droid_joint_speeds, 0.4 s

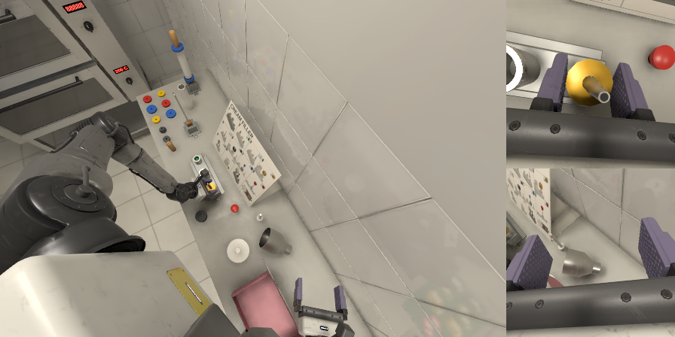R joints -46 -6 6 140 59 -49 115, 250 -155 394, 77 54 -35, 57 -82 0, 94. L joints 19 57 -102 90 -56 -39 -50, 244 361 104, 63 -16 -76, -24 -97 1, 46. Torso joints 678. Base. Head 45 69. Camera 199 40 1011, 26 26 -93, 71 -71 0

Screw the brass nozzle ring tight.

[0.00, 0.00, 0.00, 0.00, 0.00, 0.00, 0.00, 0.00, 0.05, 0.04, -0.03, -0.08, -0.47, 0.29, 0.11, 0.35, 0.000, 0.000, 0.000, 0.000, 0.00, 0.00]
